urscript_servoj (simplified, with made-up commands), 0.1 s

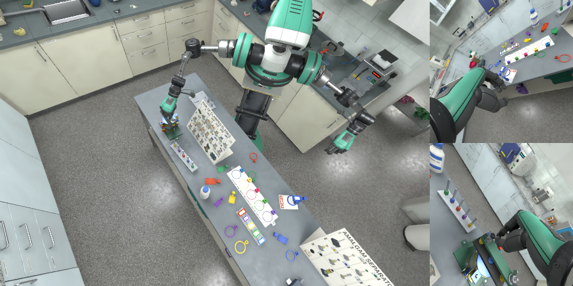R joints -4 77 12 102 60 -58 23, 495 -502 216, 10 -8 -99, 98 -17 11, 0, tips 16 37 124, 17 51 125, 6 45 65, -10 42 57, -22 41 52. L joints 31 72 -1 103 84 -83 -7, 467 401 321, 0 0 -100, -92 39 0, 18, tips 15 -31 124, 23 -64 125, 6 -63 125, -10 -40 66, -22 -39 59. Torso joints 337. Base. Camera 1100 -163 1214, -46 -3 -88, -27 96 10
right: servoj([-0.0771, 1.3473, 0.2090, 1.7817, 1.0444, -1.0082, 0.3968])
right: rq_move(255)
right: set_thumb([0.016, 0.037, 0.124])
right: set_index([0.017, 0.051, 0.125])
right: set_middle([0.006, 0.045, 0.065])
right: set_ring([-0.010, 0.042, 0.057])
right: set_little([-0.022, 0.041, 0.052])
left: servoj([0.5324, 1.2511, -0.0216, 1.7909, 1.4590, -1.4564, -0.1301])
left: rq_move(208)
left: set_thumb([0.015, -0.031, 0.124])
left: set_index([0.023, -0.064, 0.125])
left: set_middle([0.006, -0.063, 0.125])
left: set_ring([-0.010, -0.040, 0.066])
left: set_little([-0.022, -0.039, 0.059])
set_torso([0.337])
set_base([0.000, 0.000, 0.0000])

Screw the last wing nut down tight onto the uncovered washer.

right: servoj([-0.0773, 1.3442, 0.2018, 1.7805, 1.0389, -1.0017, 0.3991])
right: set_thumb([0.017, 0.046, 0.122])
right: set_index([0.017, 0.047, 0.124])
right: set_middle([0.006, 0.044, 0.065])
right: set_ring([-0.011, 0.041, 0.058])
right: set_little([-0.021, 0.041, 0.052])
left: set_thumb([0.015, -0.030, 0.124])
left: set_index([0.024, -0.064, 0.125])
left: set_little([-0.021, -0.039, 0.059])
set_base([0.000, 0.000, -0.0001])
